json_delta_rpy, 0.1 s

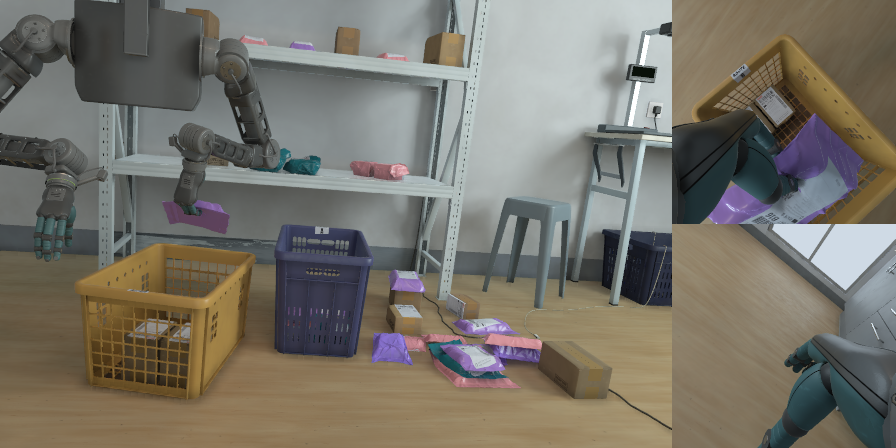R 388 -111 408, 0 0 -100, 100 0 0, 96, tips 15 -12 123, 21 106 124, 4 106 125, -13 107 122. L 99 157 463, -71 22 -67, -58 38 72, 1, tips 16 -32 124, 21 -49 125, 5 -46 125, -13 -50 123. Base. Camera 1627 220 737, -95 23 -19, 22 97 9

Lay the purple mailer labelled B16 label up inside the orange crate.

{"left": {"position": {"x": -8.9, "y": -0.1, "z": -6.5}, "rotation": {"roll": 0.2, "pitch": 0.4, "yaw": 0.0}, "grip": 0.00}}
